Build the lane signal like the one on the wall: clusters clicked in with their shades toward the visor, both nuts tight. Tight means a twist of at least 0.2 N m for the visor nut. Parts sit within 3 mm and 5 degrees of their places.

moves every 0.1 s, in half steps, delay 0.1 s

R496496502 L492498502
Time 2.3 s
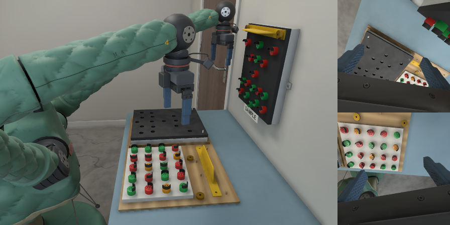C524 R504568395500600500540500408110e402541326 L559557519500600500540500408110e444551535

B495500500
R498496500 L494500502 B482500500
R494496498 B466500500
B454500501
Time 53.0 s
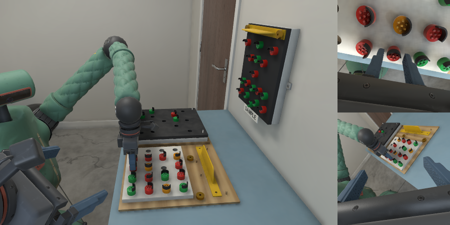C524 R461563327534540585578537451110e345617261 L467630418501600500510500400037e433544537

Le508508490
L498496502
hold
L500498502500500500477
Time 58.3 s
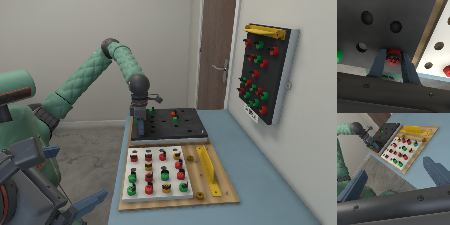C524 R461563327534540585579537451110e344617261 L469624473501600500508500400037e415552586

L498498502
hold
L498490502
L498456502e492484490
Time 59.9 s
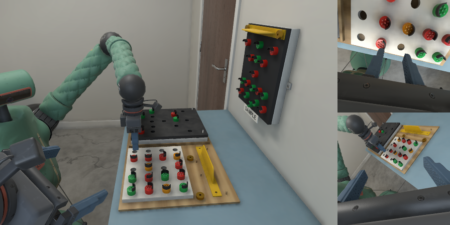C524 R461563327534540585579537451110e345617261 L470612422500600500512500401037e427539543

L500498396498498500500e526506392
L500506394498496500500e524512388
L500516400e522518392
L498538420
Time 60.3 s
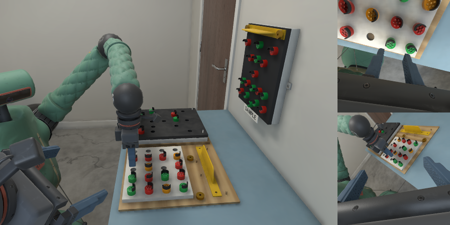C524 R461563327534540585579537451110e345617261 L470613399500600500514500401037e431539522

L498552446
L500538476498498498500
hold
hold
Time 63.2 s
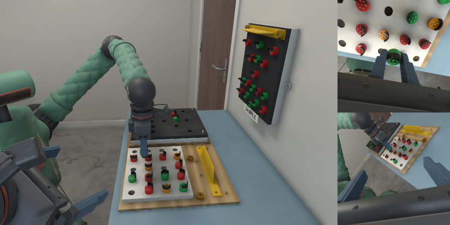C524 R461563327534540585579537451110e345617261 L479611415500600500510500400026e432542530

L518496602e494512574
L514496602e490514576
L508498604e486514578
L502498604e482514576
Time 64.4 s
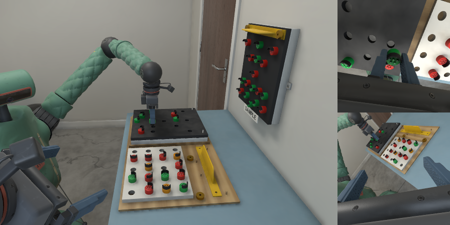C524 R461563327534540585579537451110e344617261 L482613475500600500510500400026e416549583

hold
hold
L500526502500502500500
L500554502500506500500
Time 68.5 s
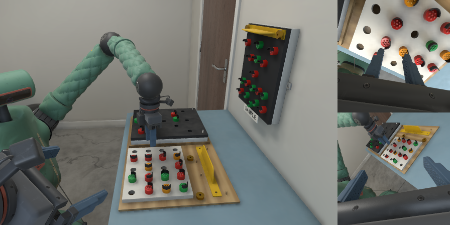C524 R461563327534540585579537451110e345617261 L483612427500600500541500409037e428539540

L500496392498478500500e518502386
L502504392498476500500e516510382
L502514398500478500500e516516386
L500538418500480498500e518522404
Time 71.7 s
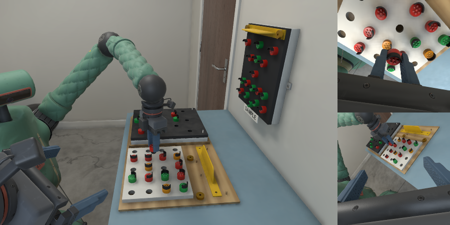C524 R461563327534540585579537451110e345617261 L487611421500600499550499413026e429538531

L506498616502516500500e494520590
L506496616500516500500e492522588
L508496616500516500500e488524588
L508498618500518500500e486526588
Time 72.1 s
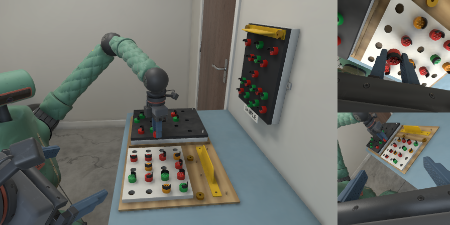C524 R461563327534540585579537451110e344617261 L489611445500600499539499408026e426541552

L508498616502518500500e484528582
L508498616502516500500e482530582
L508498618500516500500e478532580
L506498618500518500500e476532578
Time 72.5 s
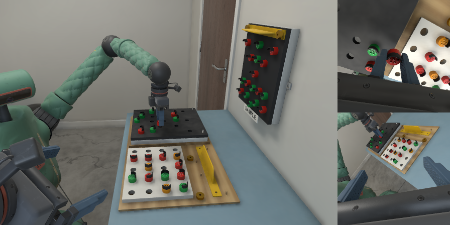C524 R461563327534540585579537451110e344617261 L491611469500600500528499404026e420546572

L506496616502518500500e476534574
L508498612502516500500e476536568
L508506606500516500500e478538562
L506512592500514500500e480534554
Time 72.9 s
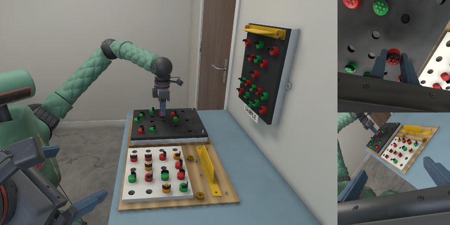C524 R461563327534540585579537451110e344617261 L493611493500600500515500401026e414553590

L502508556
L498502522
hold
hold
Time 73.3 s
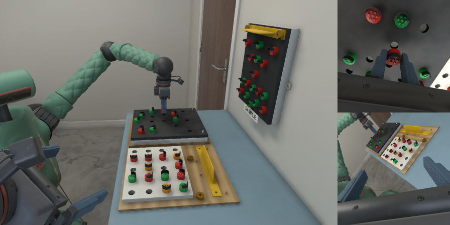C524 R461563327534540585578537451110e344617261 L493613503500600500510500401026e410557598

L500528500500502500500
L502554500
L502556502e520520500
L498534502e512510496
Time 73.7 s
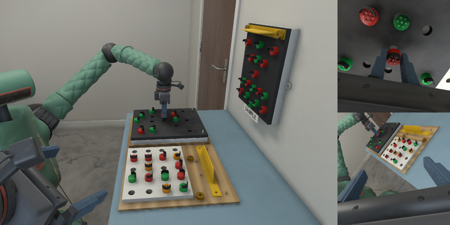C524 R461563327534540585579537451110e344617261 L494620503500600500510500400026e411560599

L496526500e512508496
L498530502
L498526502
L498532502
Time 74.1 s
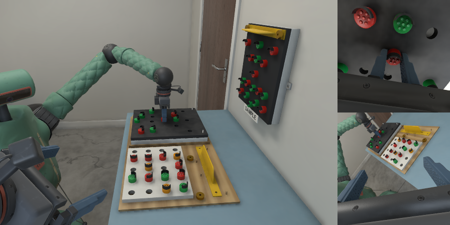C524 R461563327534540585579537451110e344617261 L494625503501600500510500400026e412561599

hold
hold
hold
hold
L498516500
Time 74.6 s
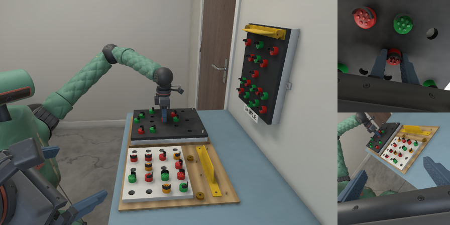C524 R461563327534540585579537451110e344617261 L494625503501600500510500400026e413562600

L498502500
L498496500
L498492500
hold
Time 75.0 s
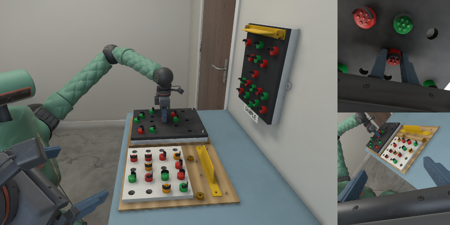C524 R461563327534540585578537451110e345617261 L494625503501600500510500400026e413562600

hold
hold
hold
L498494500500500500511
hold
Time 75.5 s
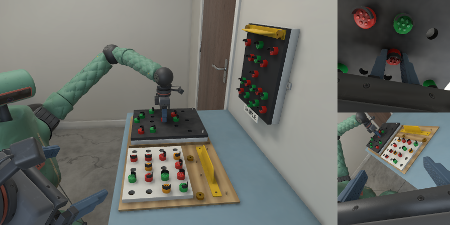C524 R461563327534540585579537451110e344617261 L494625503501600500510500400026e412562600

hold
hold
L498498502
L498490502e504494490
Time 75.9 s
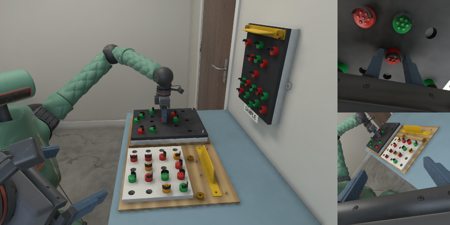C524 R461563327534540585579537451110e344617261 L494624502501600500510500400037e413562600

L498456502e498482486
L498424496e498476480
L504432462e518472458
L512468426500502500500e542476434
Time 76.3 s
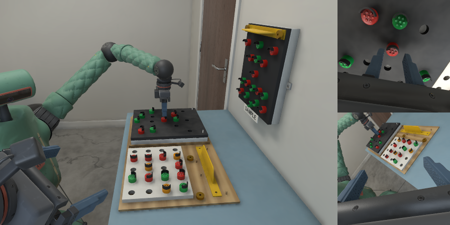C524 R461563327534540585579537451110e344617261 L494614501501600500510500400037e411558598

L518492402e556480418
L520496398e558484414
L518496394e558486410
L518496396e556490410
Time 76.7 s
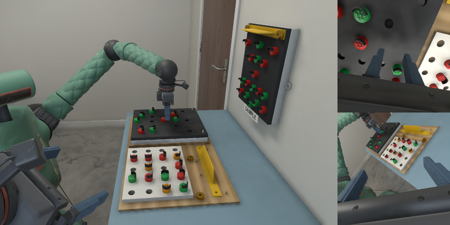C524 R461563327534540585578537451110e344617261 L498612481500600500509500400037e419553584

L518498398500502500500e552494408
L518498400e550496406
L518498398e548498406
L518498398498502498500e546502404
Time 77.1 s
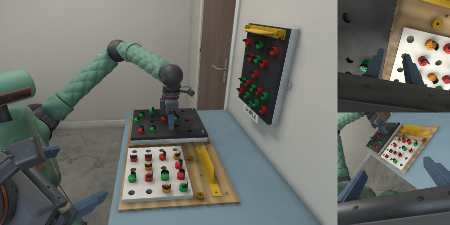C524 R461563327534540585579537451110e344617261 L502612459500600501508501400037e429551565

L518496398e544504400
L518498400e540508398
L518504400e540514398
L516516402e540522400
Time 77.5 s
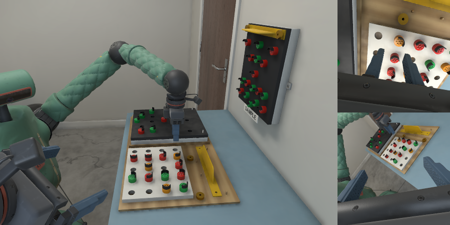C524 R461563327534540585579537451110e344617261 L506612437500600500507500400037e436550546

L512536424500502500500e538528420
L508552452e532530446
L504538480
L500512496
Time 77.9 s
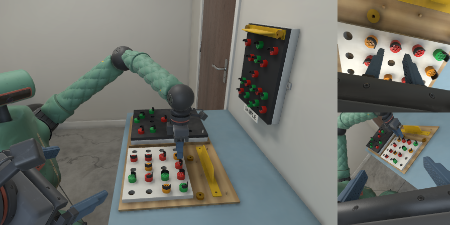C524 R461563327534540585579537451110e345617261 L509621423500600501506501400037e443554531

hold
hold
L498526500498496500500
L498554500498494500500
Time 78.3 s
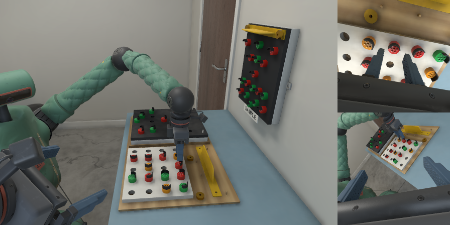C524 R461563327534540585579537451110e344617261 L509622422500600500507500400037e443555531

L498556502500496500500e518524490
L498538502e512516486
L498514502
hold
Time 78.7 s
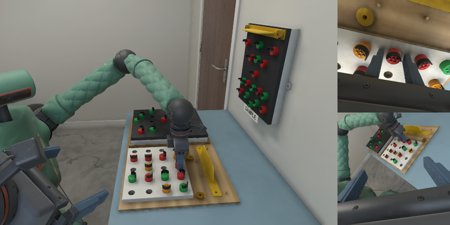C524 R461563327534540585579537451110e345617261 L509632422500600500509500400037e445558531

L498496502
hold
L498498502500500500477
hold
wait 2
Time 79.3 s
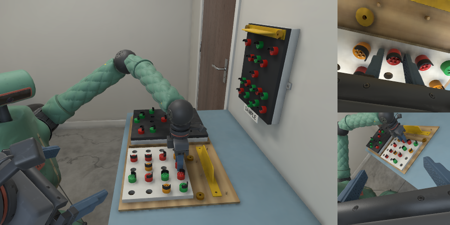C524 R461563327534540585579537451110e345617261 L509633422500600500509500400037e445558531

hold
hold
L498490500
L498456500
L498418504
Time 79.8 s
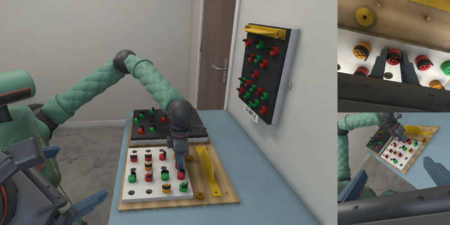C524 R461563327534540585579537451110e345617261 L509632422500600500509500400026e445558531

L498404522e482474502
L496414546e478474520
L496436574e480484544
L498464592e484498562
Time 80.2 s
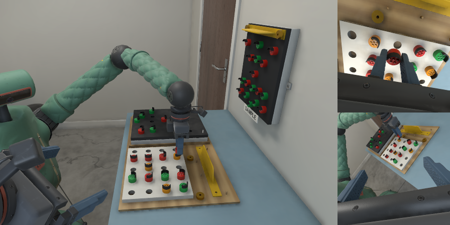C524 R461563327534540585579537451110e344617261 L509615426500600500509500400026e441552534

L498484602e484504572
L496492608e482506576
L496496606e482510574
L496496606e480510572
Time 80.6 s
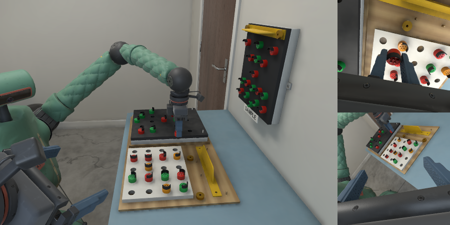C524 R461563328534540585579537451110e344617261 L509611447500600500509500400026e435551551

L498498604e478512568
L496498606e476514570
L496498608e476518570
L496498606e476518566
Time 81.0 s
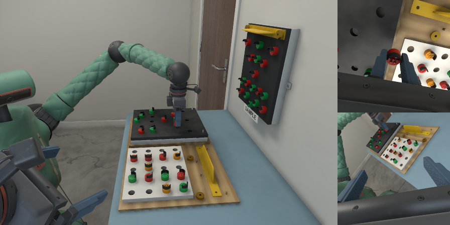C524 R461563327534540585579537451110e344617261 L509611468500600500509500400026e429553568

L498506594e478520558
L498510580500498500500e484520548
L498508550e494514526
hold
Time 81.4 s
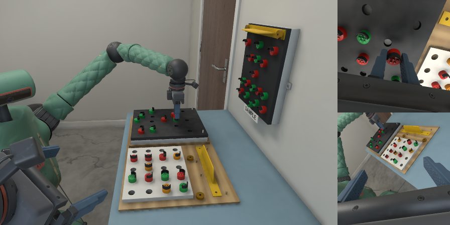C524 R461563327534540585579537451110e344617261 L509613488500600500510500400026e423556582

hold
hold
L500526502500502500500
L500554502500504500500
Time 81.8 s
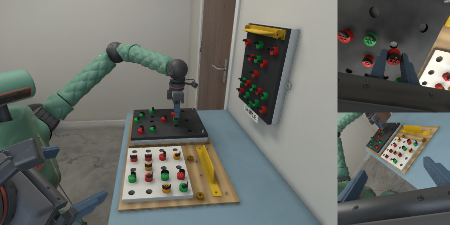C524 R461563327534540585578537451110e344617261 L509613490500600500510500401026e422556583

L500554502e520522498
L498534500e514512496
L496524500e512510496
L498528500e514514496
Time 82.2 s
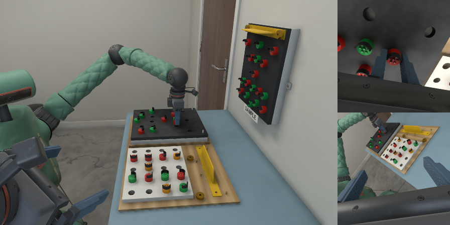C524 R461563328534540585579537451110e344617261 L509623490500600500508500400026e424560585

L498526502
L498528500
hold
hold
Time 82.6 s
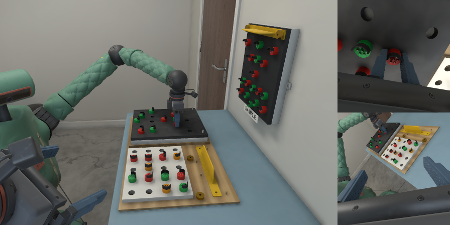C524 R461563327534540585579537451110e344617261 L509625490500600500508500400026e425561585

L498514500
L498500500
L498496500
L498492500
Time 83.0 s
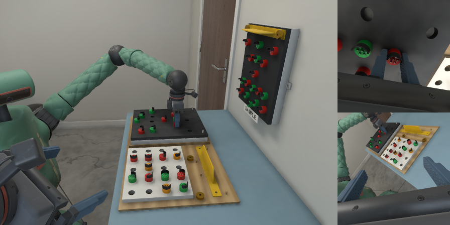C524 R461563327534540585578537451110e344617261 L509625490500600500508500400026e425561585

hold
hold
hold
hold
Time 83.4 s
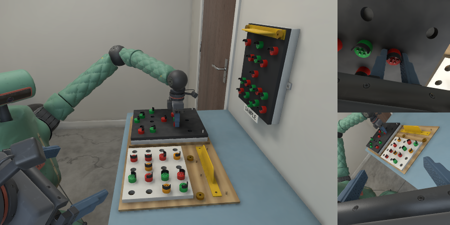C524 R461563327534540585579537451110e344617261 L509625490500600500508500400026e425561585

L498492500500500500511
L498494500
hold
L498496502
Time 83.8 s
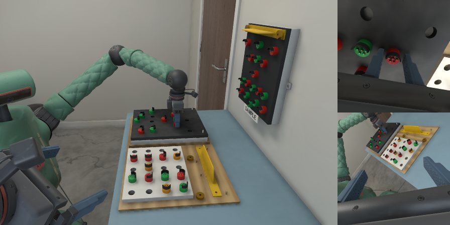C524 R461563327534540585579537451110e344617261 L509624490500600500508500400037e425561585

hold
L498490502
L498456502e498486486
L496424496e494474478
L486432464e504472464
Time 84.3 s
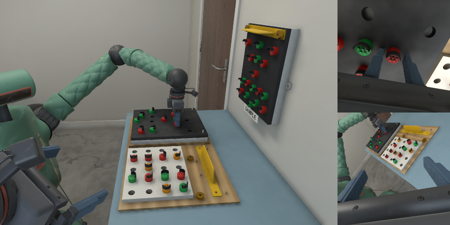C524 R461563327534540585578537451110e344617261 L509621490500600500508500400037e424559584

L478466428e520478448
L474490408500498500500e528482436
L472496404e528484434
L470498404e528484432
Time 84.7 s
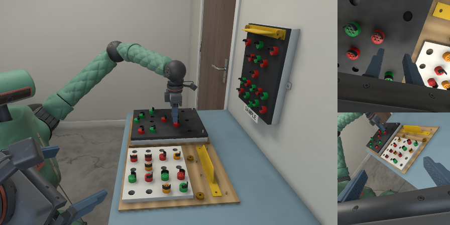C524 R461563327534540585578537451110e344617261 L505612477500600500509500400037e425553576

L470496402e528484428
L472496404e528488426
L472498402e528490422
L472508402498498500500e528494422
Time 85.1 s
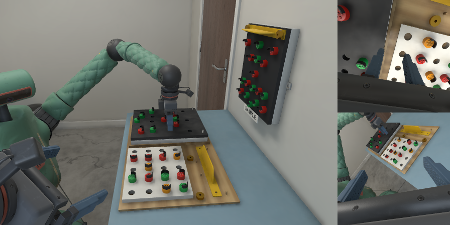C524 R461563327534540585579537451110e344617261 L500612457500600500509500400037e429549562

L472518406e528498422
L478536432
L484550454
L492538480
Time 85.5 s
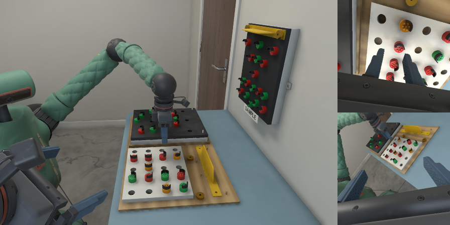C524 R461563327534540585579537451110e345617261 L495616438500600500510500401037e433548549

L496514494
hold
hold
L498526502
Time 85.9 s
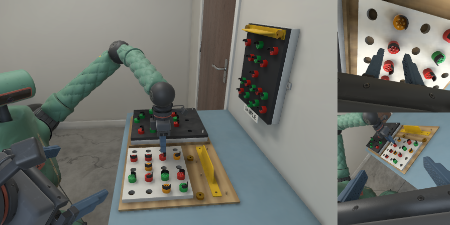C524 R461563327534540585579537451110e345617261 L494622435500600500510500401037e435550547

L500554502e520520488
L500558502
L498536500
L496514502
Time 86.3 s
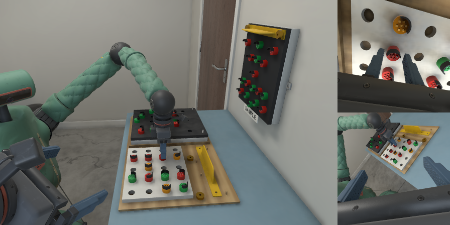C524 R461563327534540585578537451110e345617261 L494630435500600500510500401037e437552547

hold
L498496502
hold
hold
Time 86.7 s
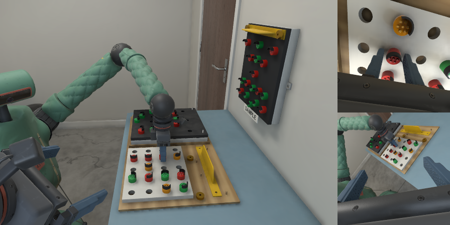C524 R461563327534540585579537451110e344617261 L494632435500600500510499401037e438553547

hold
L498498502500500500477
hold
hold
hold
